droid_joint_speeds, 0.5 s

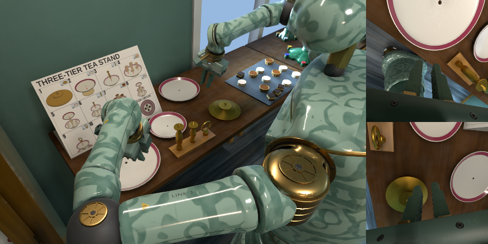R joints 112 49 -103 116 113 -94 6, 486 -213 179, 20 0 -98, 98 -1 20, 16. L joints 101 53 -95 111 120 -84 95, 476 187 152, 5 -27 -96, 22 -93 28, 16. Torso joints 292. Base. Camera 87 555 752, 41 -62 -67, -84 -55 0

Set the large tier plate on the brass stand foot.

[-0.48, -0.43, 0.27, -0.45, -0.34, 0.38, -1.37, 0.85, -0.42, 0.18, 0.12, -0.56, -0.04, 0.38, -0.80, 0.85, 0.000, 0.000, 0.000, 0.000]
